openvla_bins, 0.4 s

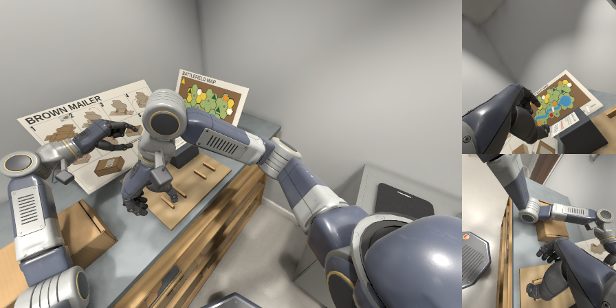R -177 122 407, 17 69 71, -94 33 -9, 60, tips 15 9 124, 21 84 126, 4 84 125, -13 85 122, -28 87 109. L -329 -55 552, 49 3 87, -39 90 19, 25, tips 15 -19 124, 15 -74 125, 6 -44 75, -10 -40 66, -21 -39 60. Base. Head -19 43. Camera 1379, 0 -73 -68

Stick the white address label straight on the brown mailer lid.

128 128 128 128 128 128 160 128 128 128 128 128 128 128 128 128 128 128 128 128 128 128 128 128 128 128 128 128 67 128 128 128 128 128 128 128 128 128 128 128 128 128 128 128 130 126 125 128 128
